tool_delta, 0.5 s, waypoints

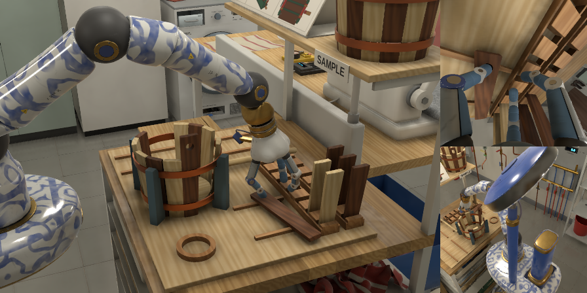R 129 620 1055, 30 95 10, 90 -31 29, 48, tips 0 -50 146, 20 11 147, -20 11 147. Base. Camera 1565, -1 44 90, 100 2 0

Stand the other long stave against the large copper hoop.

R492492483505501496501t500500500i500500500m500500500 B500500500
